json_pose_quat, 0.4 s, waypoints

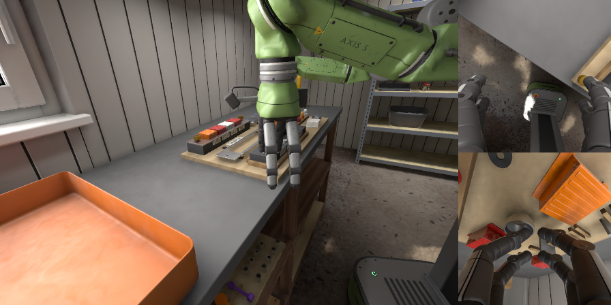R 572 -443 907, 15 -51 -85, 96 28 0, 9, tips 18 -12 146, 18 12 146, -18 12 147, -18 -12 147. L 599 217 968, 0 0 -100, 14 -99 0, 126, tips 18 74 147, 18 -74 147, -18 -74 147, -18 74 147. Base. Camera 614 591 1152, 18 -90 -40, -98 -17 -6
{"right": {"position": [0.572, -0.443, 0.907], "rotation": [0.221, 0.577, 0.768, -0.166], "gripper": 0.009, "thumb": [0.018, -0.012, 0.146], "index": [0.018, 0.012, 0.146], "middle": [-0.018, 0.012, 0.147], "ring": [-0.018, -0.012, 0.147]}, "left": {"position": [0.599, 0.217, 0.968], "rotation": [0.001, -0.997, -0.072, 0.002], "gripper": 0.126, "thumb": [0.018, 0.074, 0.147], "index": [0.018, -0.074, 0.147], "middle": [-0.018, -0.074, 0.147], "ring": [-0.018, 0.074, 0.147]}, "base": [0.000, 0.000, 0.000]}

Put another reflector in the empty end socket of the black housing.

{"right": {"position": [0.572, -0.443, 0.899], "rotation": [0.223, 0.571, 0.773, -0.164], "middle": [-0.018, 0.011, 0.146], "ring": [-0.018, -0.011, 0.146]}}
